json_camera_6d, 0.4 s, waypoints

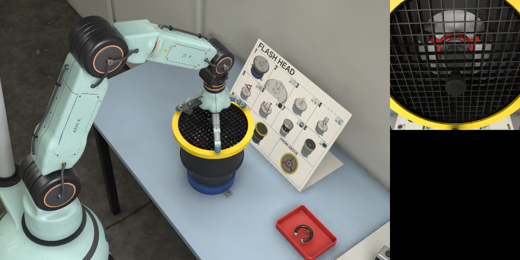R 52 -18 1566, 0 66 75, -8 -75 66, 142, tips 0 -109 127, 95 55 129, -94 54 130. Base. Camera 1408, 0 -66 -75
{"arm": {"position": [0.052, -0.018, 1.566], "rotation": [-0.997, 0.061, -0.054, -0.082, -0.749, 0.658], "gripper": 0.142, "thumb": [0.000, -0.109, 0.127], "index": [0.095, 0.055, 0.129], "middle": [-0.094, 0.054, 0.130]}, "base": [0.000, 0.000, 0.000]}

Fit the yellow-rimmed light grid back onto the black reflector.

{"arm": {"position": [0.037, -0.047, 1.517], "rotation": [-0.997, 0.061, -0.054, -0.082, -0.743, 0.664], "gripper": 0.142, "thumb": [0.000, -0.110, 0.127], "index": [0.095, 0.054, 0.129], "middle": [-0.096, 0.055, 0.128]}, "base": [0.000, 0.000, 0.000]}
